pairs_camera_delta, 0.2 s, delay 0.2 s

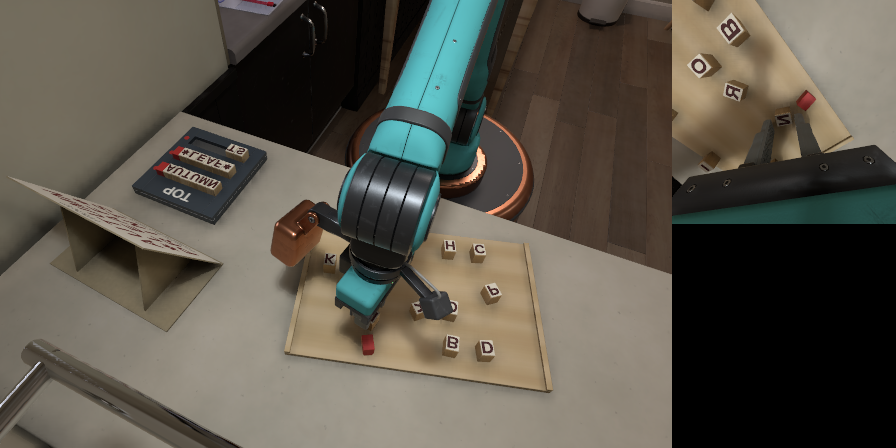R 47 117 590, -2 61 79, -57 64 -51, 30. Camera 1363, 2 -61 -79

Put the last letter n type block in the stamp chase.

position x=-1 y=+9 z=+10 grip=-30
